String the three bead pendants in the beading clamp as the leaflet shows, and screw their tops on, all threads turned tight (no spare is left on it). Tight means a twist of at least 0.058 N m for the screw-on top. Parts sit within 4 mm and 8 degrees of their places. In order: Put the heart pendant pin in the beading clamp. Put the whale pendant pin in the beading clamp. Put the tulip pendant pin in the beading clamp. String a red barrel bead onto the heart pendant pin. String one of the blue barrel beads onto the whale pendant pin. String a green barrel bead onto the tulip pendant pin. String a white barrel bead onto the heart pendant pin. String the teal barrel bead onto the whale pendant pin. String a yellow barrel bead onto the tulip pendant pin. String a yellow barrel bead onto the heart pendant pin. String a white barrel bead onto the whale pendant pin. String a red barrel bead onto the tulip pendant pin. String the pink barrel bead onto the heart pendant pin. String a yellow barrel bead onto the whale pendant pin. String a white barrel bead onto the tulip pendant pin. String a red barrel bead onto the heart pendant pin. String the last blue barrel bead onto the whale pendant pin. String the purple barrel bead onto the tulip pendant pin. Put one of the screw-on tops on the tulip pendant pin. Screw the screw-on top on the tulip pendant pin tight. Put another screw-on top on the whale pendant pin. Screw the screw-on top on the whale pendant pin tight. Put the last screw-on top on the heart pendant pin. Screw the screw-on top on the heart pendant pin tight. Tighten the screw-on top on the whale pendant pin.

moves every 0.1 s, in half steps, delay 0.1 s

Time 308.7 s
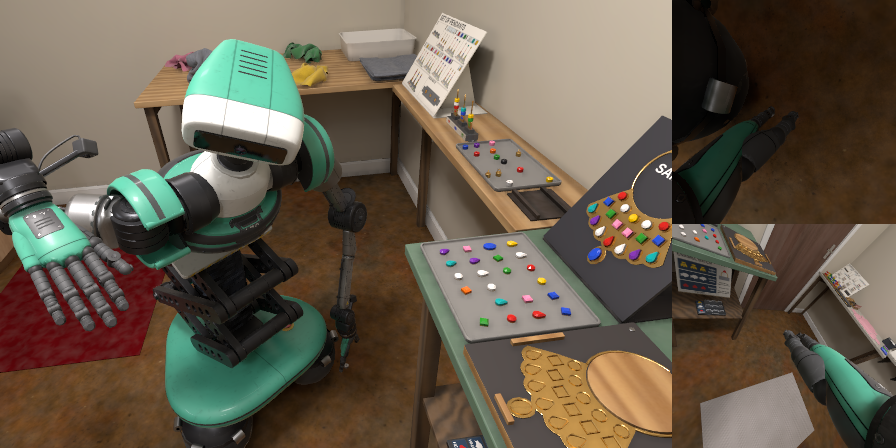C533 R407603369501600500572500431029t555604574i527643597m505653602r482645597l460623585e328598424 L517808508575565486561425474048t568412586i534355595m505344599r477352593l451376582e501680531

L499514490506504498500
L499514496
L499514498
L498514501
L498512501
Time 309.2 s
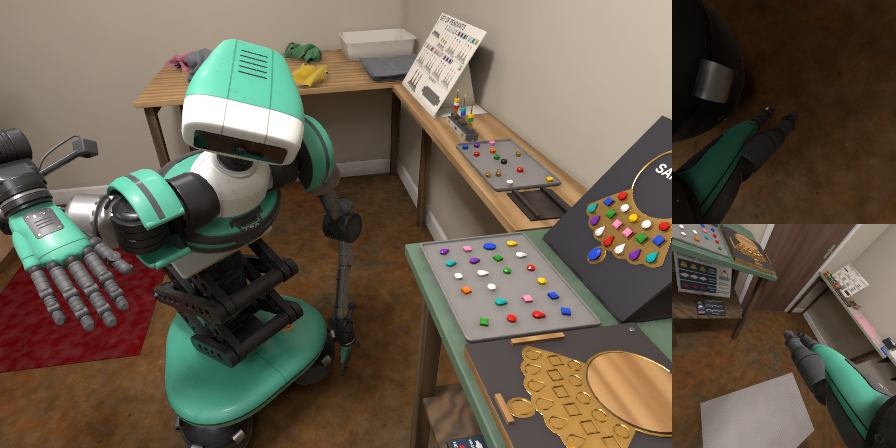C533 R407603369501600500572500431029t555604574i527643597m505653602r482645597l460623585e328598424 L517812506575564486559425470048t568412586i534355595m505344599r477352593l451376582e497683525

hold
L500502500
L501500504
L501500507
L502498509
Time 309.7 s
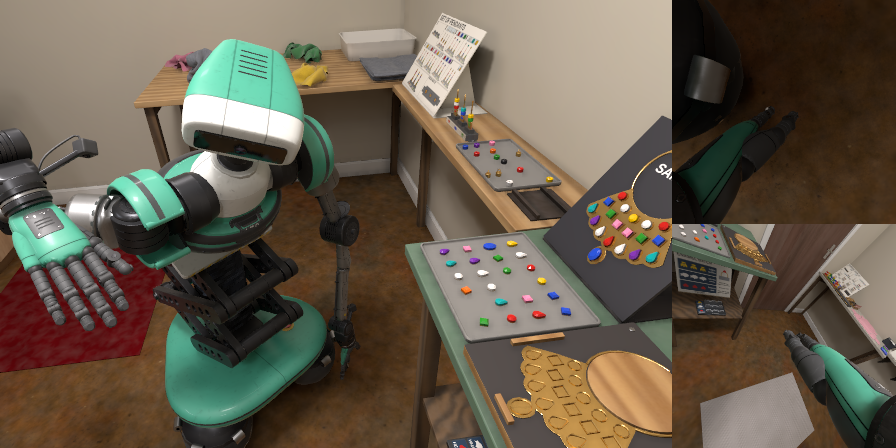C533 R407603369501600500572500431029t555604574i527643597m505653602r482645597l460623585e328598424 L517813506575564486559425470048t568412586i534355595m505344599r477352593l451376582e496684524

L505496509
L505496509
L504496510
L502496509
L504496510
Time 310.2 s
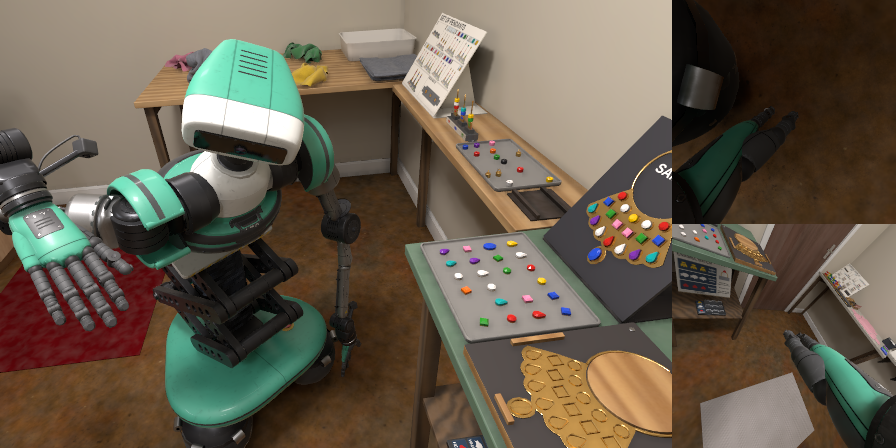C533 R407603369501600500572500431029t555604574i527643597m505653602r482645597l460623585e328598424 L517812509575564486559425470048t568412586i534355595m505344599r477352593l451376582e497683526

hold
hold
L497492497
L499482496
L497478500498498501500
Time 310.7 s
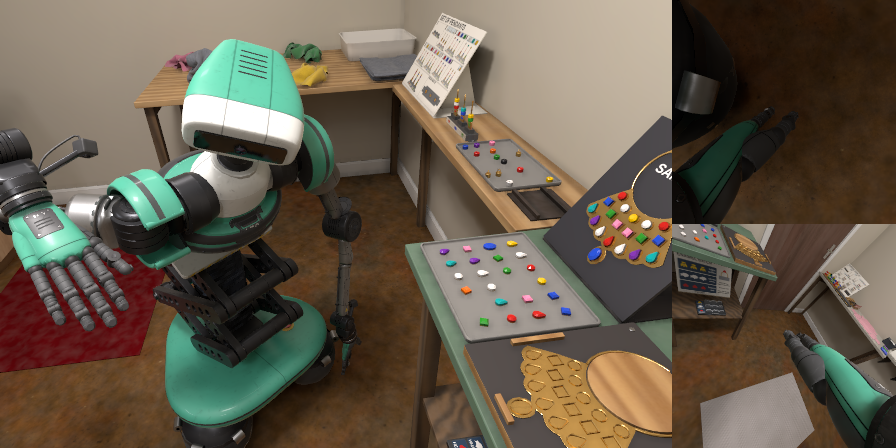C533 R407603369501600500572500431029t555604574i527643597m505653602r482645597l460623585e328598424 L518811509575564486559425470048t568412586i534355595m505344599r477352593l451376582e499681529

L495480507497496503500e524484524
L492480515491494505500
L491480523487490509500
L490482528486488512500
L491486523488490510500
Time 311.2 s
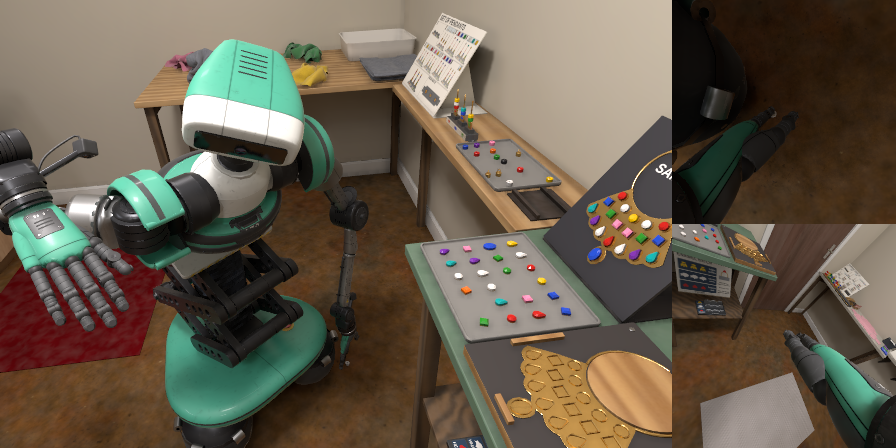C533 R407603369501600500572500431029t555604574i527643597m505653602r482645597l460623585e328598424 L516806513573567486565426480048t568412586i534355595m505344599r477352593l451376582e505676539

L493492514492494507500
L497496505
L501498502
hold
hold
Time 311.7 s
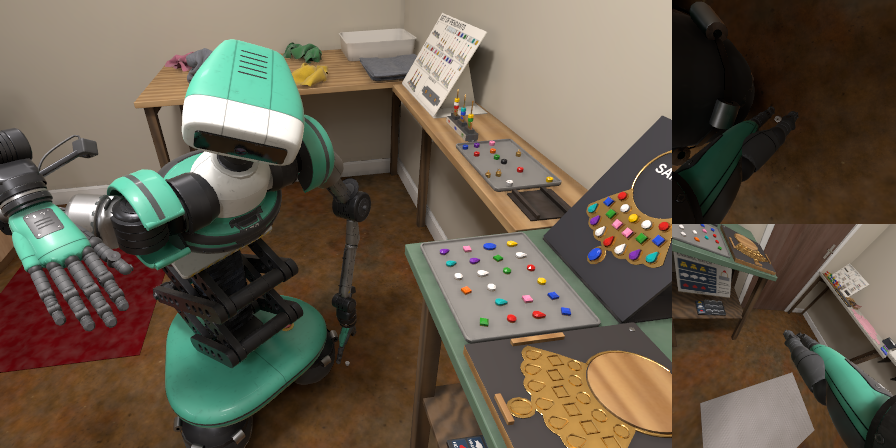C533 R407603369501600500572500431029t555604574i527643597m505653602r482645597l460623585e328598424 L515804516570570486568428486048t568412586i534355595m505344599r477352593l451376582e505674541

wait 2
L509508495505506496500
L516514488511510491500
L521518484512512487500
L519518486514512488500
L513516491509508492500
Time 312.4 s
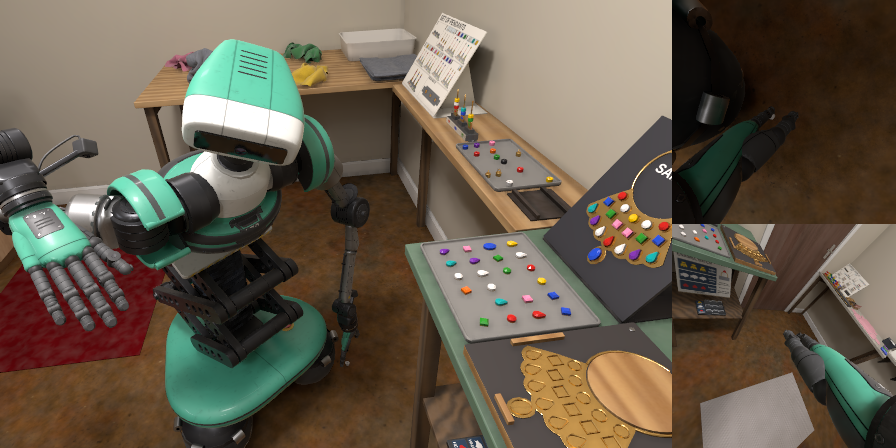C533 R407603369501600500572500431029t555604574i527643597m505653602r482645597l460623585e328598424 L518807513574566485561425475048t568412586i534355595m505344599r477352593l451376582e503678534

L505516496505502496500
L502510499
L502504499
hold
hold
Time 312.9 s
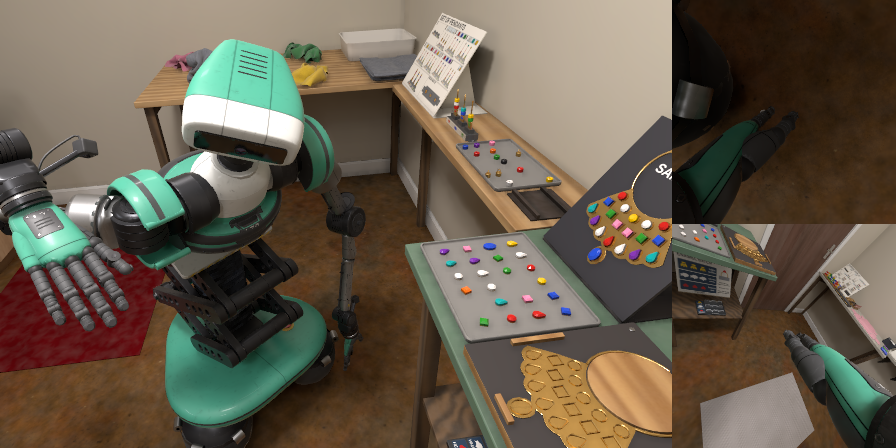C533 R407603369501600500572500431029t555604574i527643597m505653602r482645597l460623585e328598424 L520810513576564486559424471048t568412586i534355595m505344599r477352593l451376582e500680530

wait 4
L499502498
hold
L499502498
L500502500
L500504500
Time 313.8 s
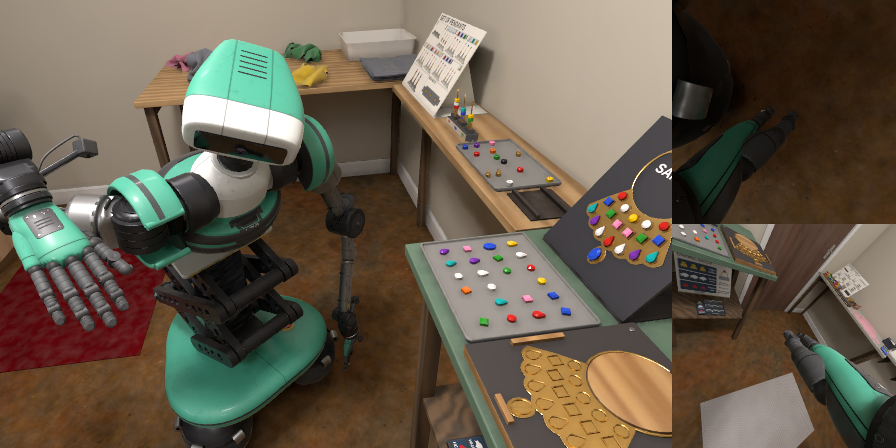C533 R407603369501600500572500431029t555604574i527643597m505653602r482645597l460623585e328598424 L519811512576564486559424472048t568412586i534355595m505344599r477352593l451376582e500681530

L500504500
Lm500498497
L499502498m500497496
L500500500
Lm500497496
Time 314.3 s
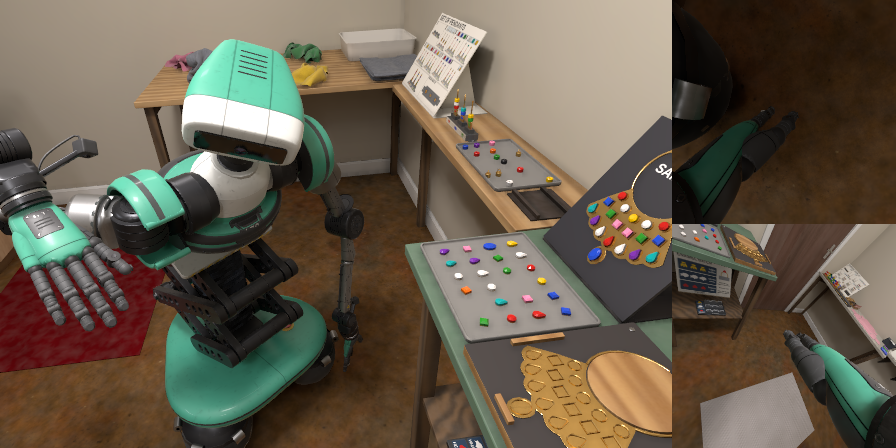C533 R407603369501600500572500431029t555604574i527643597m505653602r482645597l460623585e328598424 L519811512575564486559425471048t568412586i534355595m506343598r477352593l451376582e499681529

Lm500499498
hold
Lm500501501
Lm500502502
L502500499
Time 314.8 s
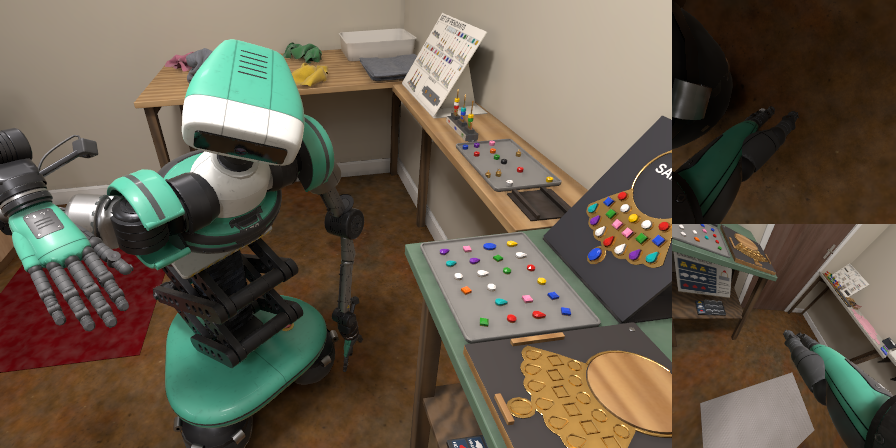C533 R407603369501600500572500431029t555604574i527643597m505653602r482645597l460623585e328598424 L519811512575564486559424471049t568412586i534355595m506341595r477352593l451376582e499681529

L503500497502502499500m500502503
L503500495m500503504
hold
L502500496m499502503
L500502494
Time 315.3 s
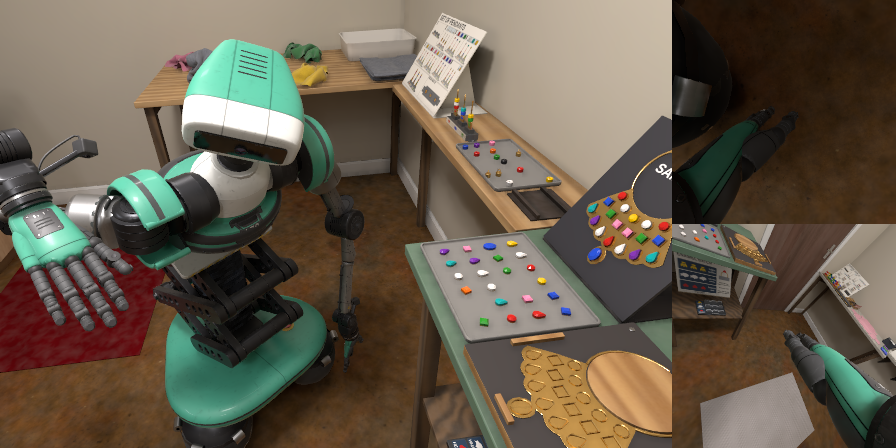C533 R407603369501600500572500431029t555604574i527643597m505653602r482645597l460623585e328598424 L520811512575564486559425470048t568412586i534355595m506344598r477352593l451376582e500681528

L499502493m499500501
hold
L499502496m498500500
hold
hold
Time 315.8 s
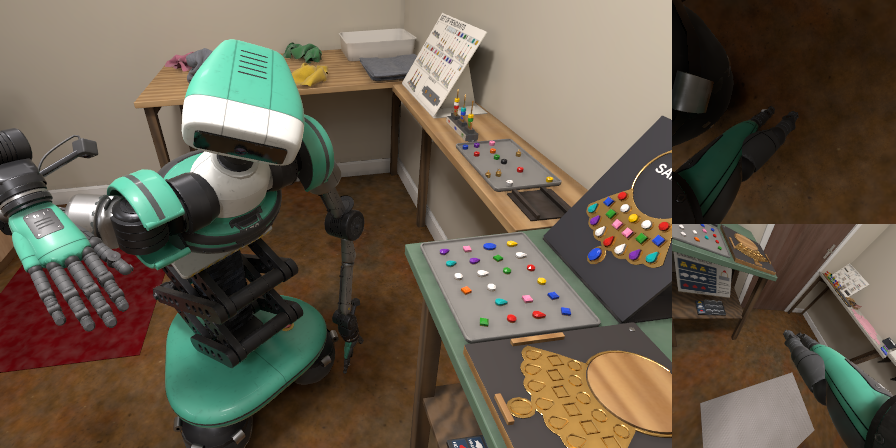C533 R407603369501600500572500431029t555604574i527643597m505653602r482645597l460623585e328598424 L519812510575565486559425470048t568412586i534355594m507344599r477352593l451376582e499682527

Lm497500499
hold
Lm496499499
Lm496499499
Lm496499498
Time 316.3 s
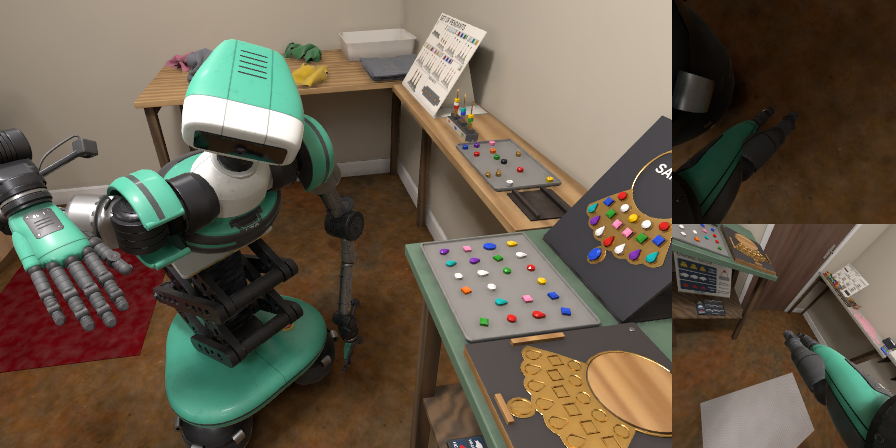C533 R407603369501600500572500431029t555604574i527643597m505653602r482645597l460623585e328598424 L519812510575565486559425470047t568412586i534355594m506345600r477352593l451376582e499682527

Lm497498496
Lm497498496
Lm498498496
Lm499498496
L500500500m501498495
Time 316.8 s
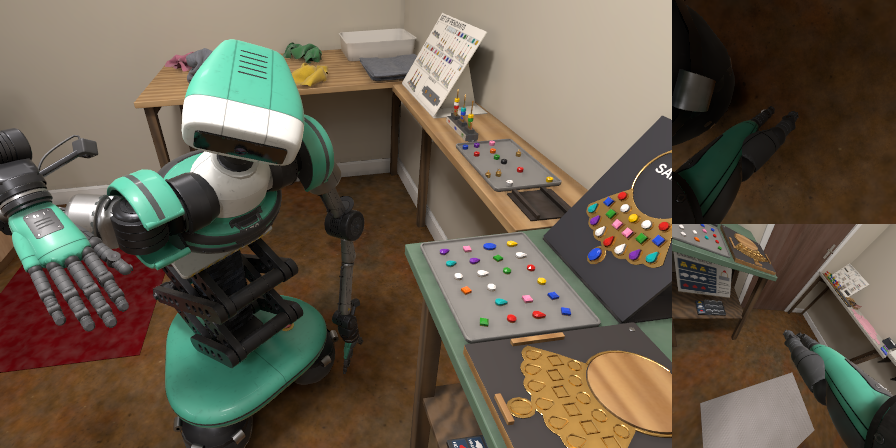C533 R407603369501600500572500431029t555604574i527643597m505653602r482645597l460623585e328598424 L519812510575565486559425470048t568412586i534355594m502345600r477352593l451376582e499682527

L500500497m502498495
L500500497m503497494
L502500496m503497493
L500502494m503496492
L498502494m502496491
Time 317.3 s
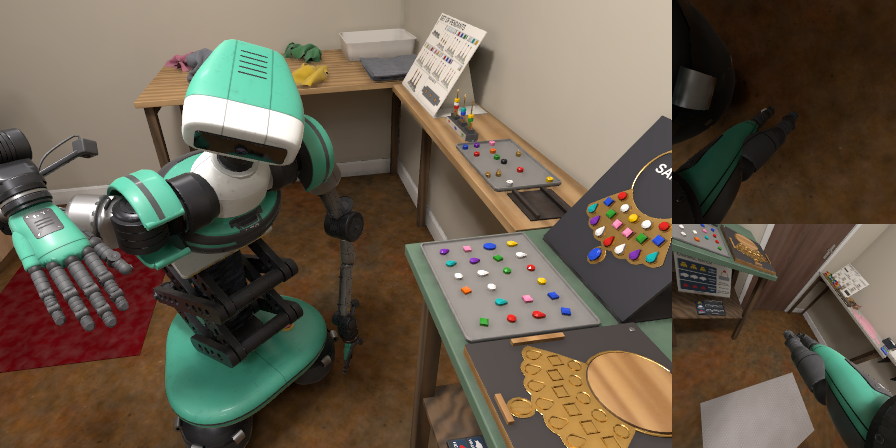C533 R407603369501600500572500431029t555604574i527643597m505653602r482645597l460623585e328598424 L519812509575564486559425471049t568412586i534355594m505342596r477352593l451376582e499682526

Lm502497496
Lm500501504
L500500500m499501503
Lm499504507
hold
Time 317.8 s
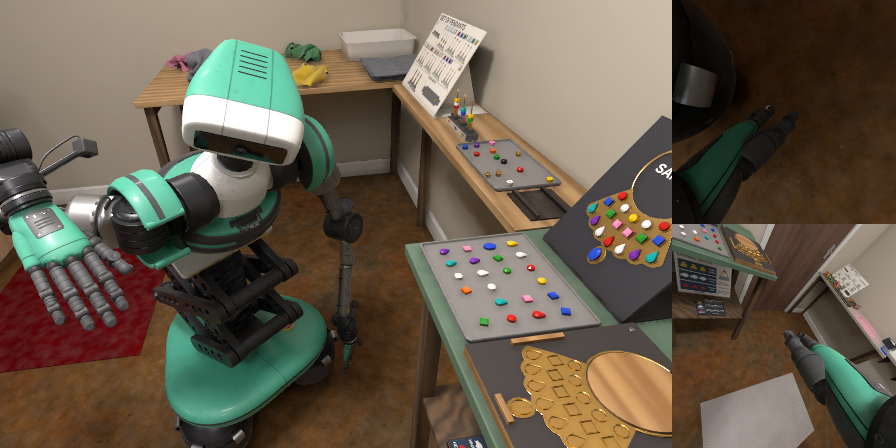C533 R407603369501600500572500431029t555604574i527643597m505653602r482645597l460623585e328598424 L519812508576564486558424470050t568412586i534355594m506341594r477352593l451376582e498682526

L500490500
L500480500
L498478504498498501500
L497478508497498503500
L490480516492494507500
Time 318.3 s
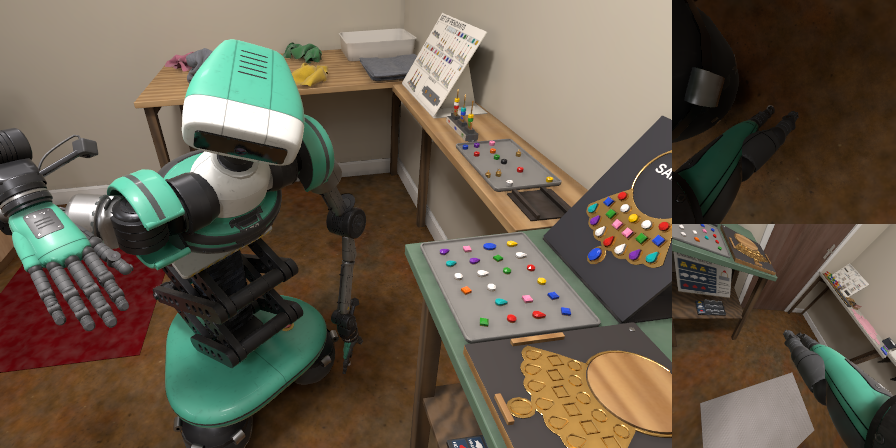C533 R407603369501600500572500431029t555604574i527643597m505653602r482645597l460623585e328598424 L519808509575564486559425471049t568412586i534355594m506343597r477352593l451376582e502679532

L485482526488488510500
L484486527486486512500
L485488526487488509500
L490492516490494506500
L497496508495498504500
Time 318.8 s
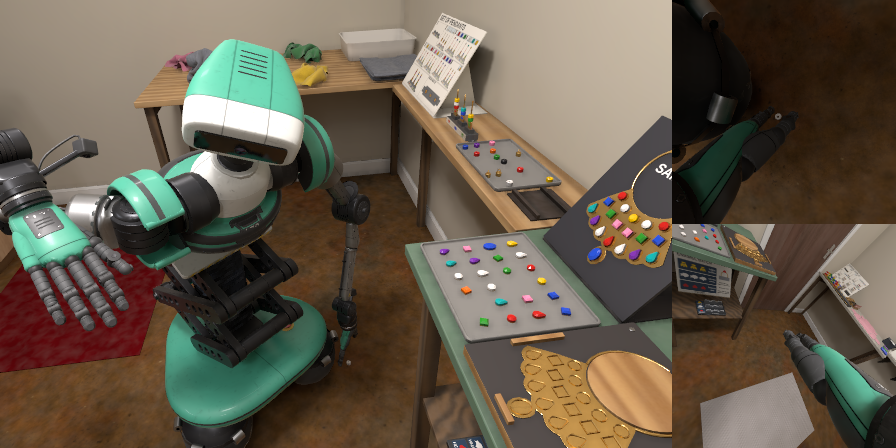C533 R407603369501600500572500431029t555604574i527643597m505653602r482645597l460623585e328598424 L515804515571569486568428486049t568412586i534355594m506343597r477352593l451376582e505674541

hold
L498500501
hold
hold
hold
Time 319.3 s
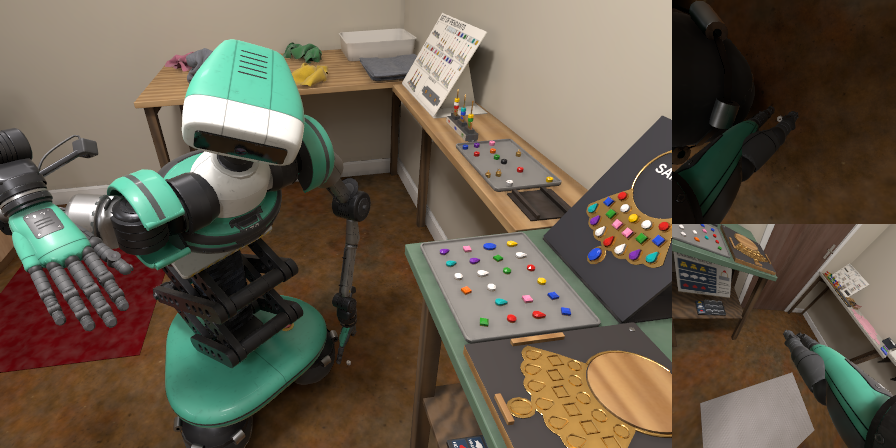C533 R407603369501600500572500431029t555604574i527643597m505653602r482645597l460623585e328598424 L515804516570570486569428487049t568412586i534354594m506343597r477352593l451376582e505674542

L509506498505504496500
L519510494509508492500
L523512490511508491500
L523512490512510490500
L522512492511510491500
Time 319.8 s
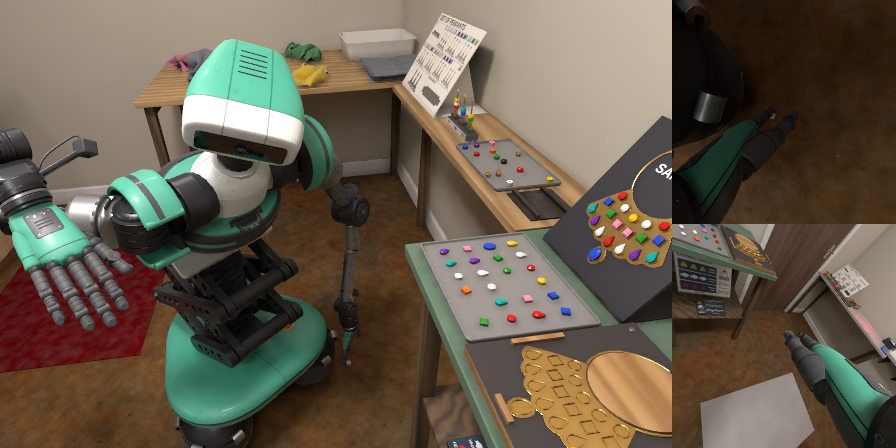C533 R407603369501600500572500431029t555604574i527643597m505653602r482645597l460623585e328598424 L519807514574566486562425477049t568412586i534354594m506343597r477352593l451376582e504677536

L519512491509508492500
L510514496506504495500
L503514497
L502508499
hold
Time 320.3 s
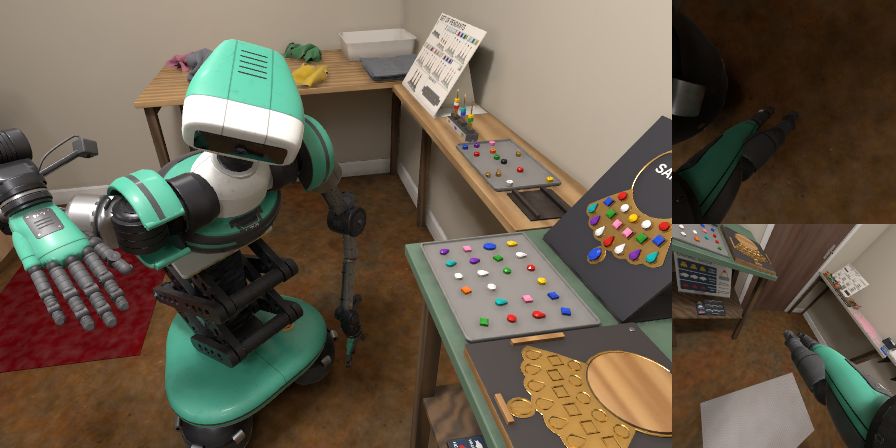C533 R407603369501600500572500431029t555604574i527643597m505653602r482645597l460623585e328598424 L522810513576564486558424471049t568412586i534354594m506343597r477352593l451376582e501680530

L500500500
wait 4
L500502500
hold
L500502500
L500502500
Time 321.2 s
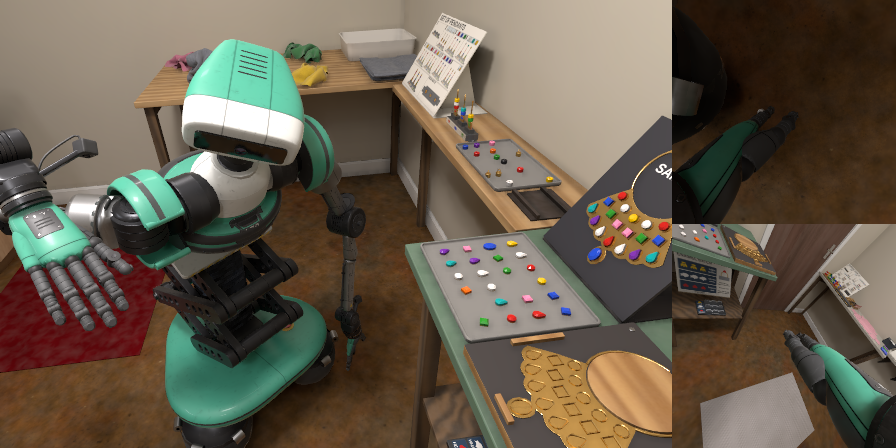C533 R407603369501600500572500431029t555604574i527643597m505653602r482645597l460623585e328598424 L522810513576564486559424471049t568412586i534354594m506343597r477352593l451376582e501681529

hold
L500502500
L498502501
L498502501
Lm500499499
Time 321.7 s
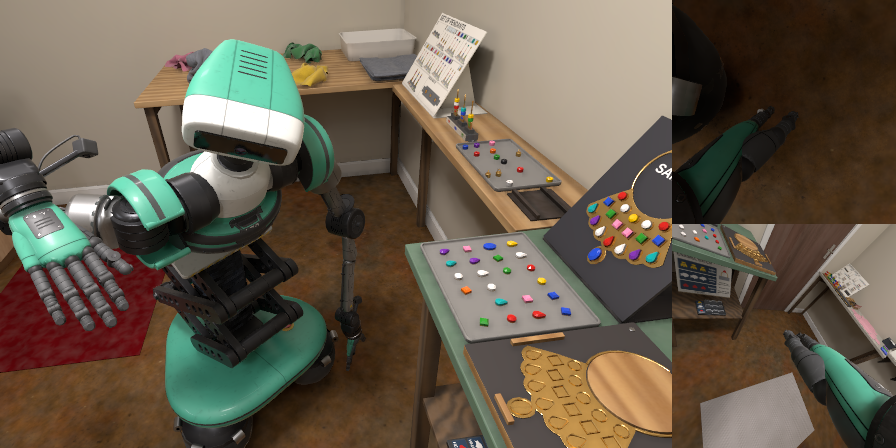C533 R407603369501600500572500431029t555604574i527643597m505653602r482645597l460623585e328598424 L522811513576564486559424471049t568412586i534354594m506343597r477352593l451376582e500681529

hold
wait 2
Lm500499498
L502500499
L504500499
L506500498m500498496
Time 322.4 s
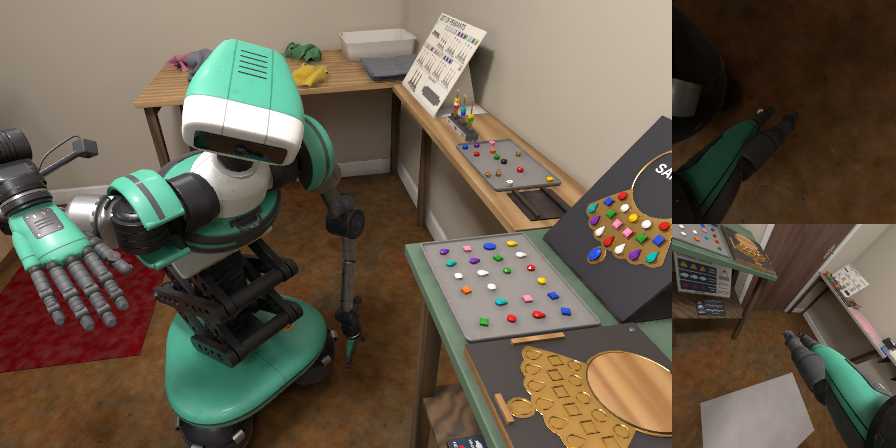C533 R407603369501600500572500431029t555604574i527643597m505653602r482645597l460623585e328598424 L522811513576564487559425471048t568412586i534354594m506343598r477352593l451376582e500681529

L507500499
L507502499
L506502498m500497495
L506500498
L506502498m500497495
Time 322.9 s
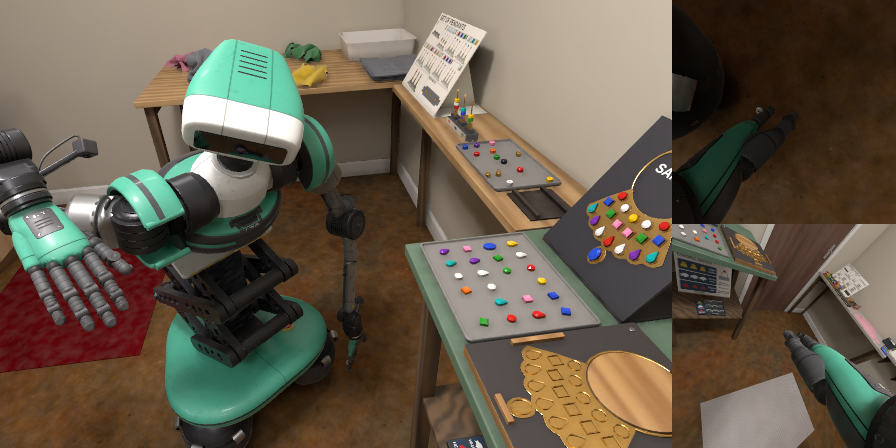C533 R407603369501600500572500431029t555604574i527643597m505653602r482645597l460623585e328598424 L524811513575564487559425471048t568412586i534354594m506343598r477352593l451376582e500681528

L506502498m500497494
L504502499m500496493
L504502499m500495491
L504504499m500495491
L503502497m500495490
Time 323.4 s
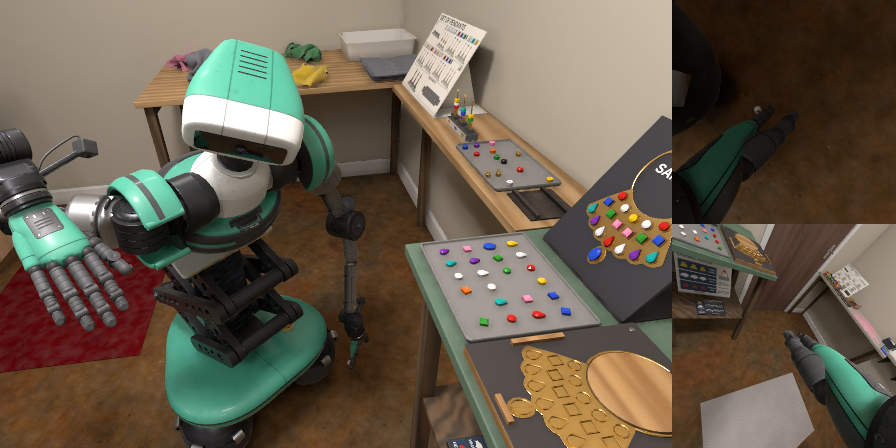C533 R407603369501600500572500431029t555604574i527643597m505653602r482645597l460623585e328598424 L525812512576564486559424471049t568412586i534354594m506342596r477352593l451376582e500682526

L503498497500502500500m499495490
L506490498m500500499
L506478500m500502504
L500470503m500503504
L487476509495496504500m500502502
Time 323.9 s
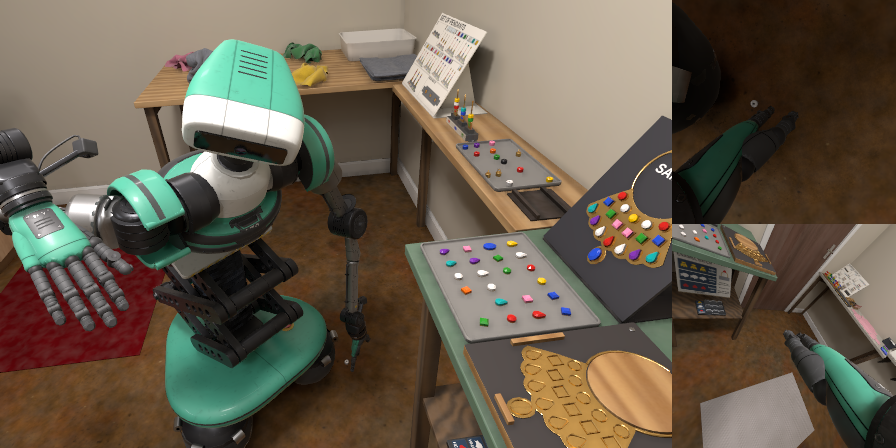C533 R407603369501600500572500431029t555604574i527643597m505653602r482645597l460623585e328598424 L526809512575564486559425471049t568412586i534354594m506341596r477352593l451376582e504679531

L474484512491494508500
L468488518489492509500
L465488520488492510500
L466488519488494510500
L470490518491494508500
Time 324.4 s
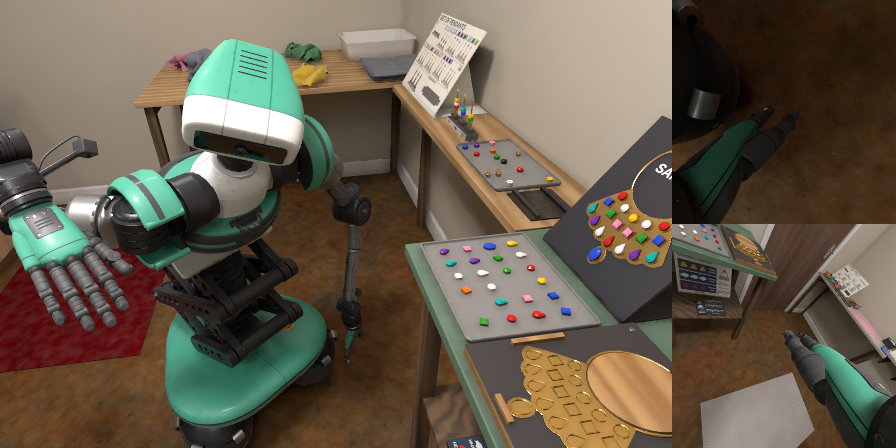C533 R407603369501600500572500431029t555604574i527643597m505653602r482645597l460623585e328598424 L518805516571569485566427481048t568412586i534354594m505343597r477352593l451376582e506674541

L482494510494496505500
hold
L500500500
hold
L500500500502500499500
L503506497508504493500
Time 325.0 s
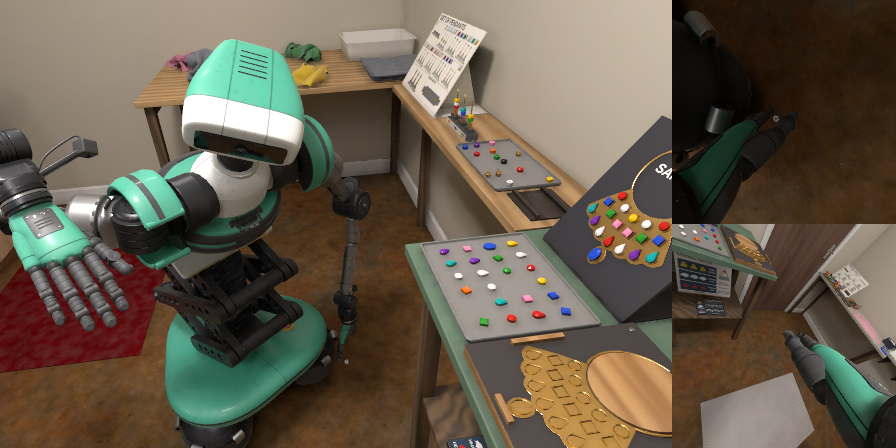C533 R407603369501600500572500431029t555604574i527643597m505653602r482645597l460623585e328598424 L515804518569570484569429485048t568412586i534354594m505343597r477352593l451376582e505673543

L503512495513506491500
L503512492518506490500
L505512493519506489500
L506514492519508489500
L505514493518508490500
